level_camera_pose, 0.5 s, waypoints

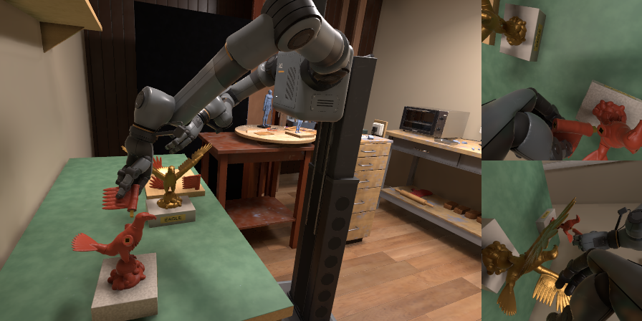R -219 241 914, -76 64 -8, 12 1 -99, 35, tips 17 21 123, 26 72 124, 6 73 124, -13 40 67. L -251 274 574, -30 60 -74, 8 -76 -64, 2, tips 17 -37 123, 24 -57 124, 6 -53 125, -14 -43 56. Base. Camera 476, 2 29 96, 100 -7 0
R445560479424564492512501401035t500500500i500500500m500500500r500500500 L437569394470560426508424436002t500500500i500500500m500500500r500500500 B500500500

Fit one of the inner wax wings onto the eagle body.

R445561479424564492512501401035r500500499 L438569393470559425509424436000t503481493i499510496m500509496
